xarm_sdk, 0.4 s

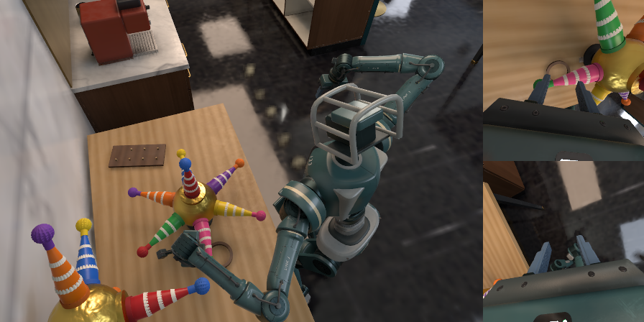R 335 -343 274, 26 -1 -97, -56 -82 -14, 50. L 230 532 220, 22 -22 -95, 65 -70 31, 50. Base. Camera -193 719 1334, 41 -41 -81, -72 -70 -1
right.set_servo_cartesian([335.5, -342.6, 274.4, -171.7, -12.5, -35.9])
right.set_gripper_position(390)
left.set_servo_cartesian([230.1, 532.2, 219.8, 161.9, -1.0, 43.3])
left.set_gripper_position(390)
base.move(0.0, 0.0, 0.0)

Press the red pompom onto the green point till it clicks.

right.set_servo_cartesian([335.5, -342.7, 274.5, -171.7, -12.5, -35.9])
left.set_servo_cartesian([200.4, 449.2, 264.9, 170.5, -4.3, 22.5])
base.move(0.0, -0.1, 0.0)
